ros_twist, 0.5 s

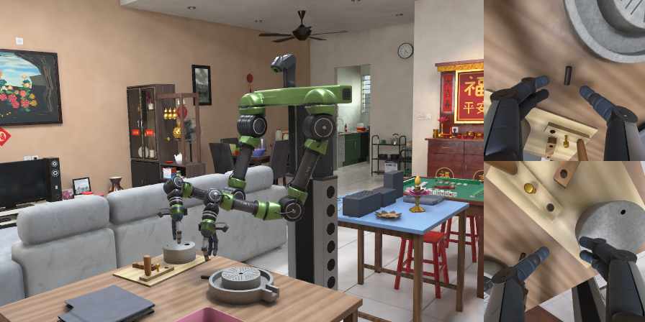R 579 -170 943, 0 0 -100, -42 -91 0, 45, tips 0 -32 146, 12 30 147, -12 30 147. L 544 17 904, 0 -1 -100, 83 56 -1, 45, tips 0 32 145, 12 -31 147, -12 -31 147. Base. Camera 1551 1457 1502, -63 -76 -12, -77 64 -3

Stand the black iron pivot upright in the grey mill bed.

right_twist: {linear: {x: 0.003, y: -0.004, z: -0.002}, angular: {x: 0.00, y: 0.00, z: 0.00}}
right_gripper: {position: 0.045}
right_thumb: {thumb_x: 0.000, thumb_y: 0.000, thumb_z: 0.000}
right_index: {index_x: 0.000, index_y: 0.000, index_z: 0.000}
right_middle: {middle_x: 0.000, middle_y: 0.000, middle_z: 0.000}
left_twist: {linear: {x: 0.002, y: -0.004, z: -0.001}, angular: {x: 0.00, y: 0.00, z: 0.00}}
left_gripper: {position: 0.046}
left_thumb: {thumb_x: 0.000, thumb_y: 0.000, thumb_z: 0.000}
left_index: {index_x: 0.000, index_y: 0.000, index_z: 0.000}
left_middle: {middle_x: 0.000, middle_y: 0.000, middle_z: 0.000}
cmd_vel: {linear: {x: 0.001, y: -0.001}, angular: {z: -0.001}}
